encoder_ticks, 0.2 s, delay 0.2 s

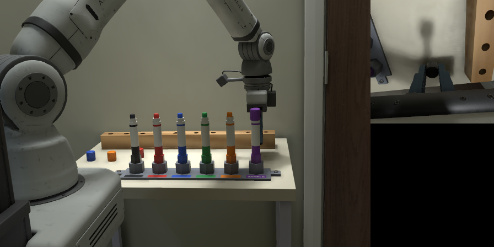R joints 38 44 93 0 44 -126, 522 -364 56, 0 0 -100, 100 -4 0, 21. Torso joints 536. Base. Camera -590 -374 353, 96 17 -23, 16 -99 -5
2482,2544,3101,2045,2545,617,21,536,0,0,2048

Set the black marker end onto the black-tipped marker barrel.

2426,2385,3285,2046,2521,445,15,536,0,0,2048
